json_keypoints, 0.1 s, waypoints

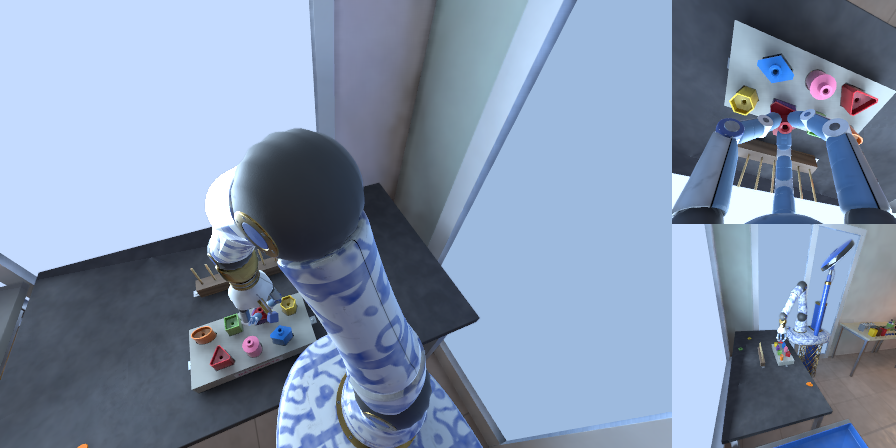R 353 145 154, 0 -1 -100, 26 96 -1, 11, tips 0 -12 145, 12 7 146, -12 7 145. Base. Camera 10 116 802, 59 -30 -75, -45 -89 0
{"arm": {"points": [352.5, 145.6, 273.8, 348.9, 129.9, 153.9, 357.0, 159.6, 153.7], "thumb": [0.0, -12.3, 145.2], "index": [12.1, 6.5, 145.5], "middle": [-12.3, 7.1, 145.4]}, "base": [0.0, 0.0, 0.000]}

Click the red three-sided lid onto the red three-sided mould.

{"arm": {"points": [321.0, 268.2, 246.6, 319.2, 258.0, 126.6, 321.2, 278.0, 126.5], "thumb": [0.0, -2.2, 139.9], "index": [-2.9, 0.5, 137.5], "middle": [1.0, -0.4, 137.7]}, "base": [0.5, 0.0, 0.000]}
